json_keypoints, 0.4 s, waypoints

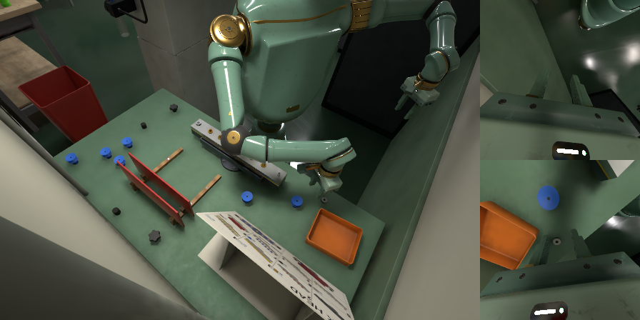R 468 -74 929, 0 -1 -100, -99 10 0, 42. L 342 374 1031, 0 0 -100, -100 8 0, 42. Base. Camera 731 -487 1657, -53 24 -81, 38 92 2
{"right": {"points": [467.9, -72.5, 1049.0, 498.3, -77.0, 928.9, 436.9, -70.6, 929.0]}, "left": {"points": [341.1, 373.9, 1150.6, 310.6, 376.3, 1030.4, 372.8, 371.2, 1030.7]}, "base": [0.0, 0.0, 0.000]}

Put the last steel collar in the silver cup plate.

{"right": {"points": [497.6, -31.3, 1017.8, 529.4, -33.0, 898.0, 467.8, -31.6, 897.5]}, "left": {"points": [341.0, 374.1, 1150.4, 310.3, 376.3, 1030.2, 372.5, 371.3, 1030.5]}, "base": [0.1, 0.0, 0.001]}
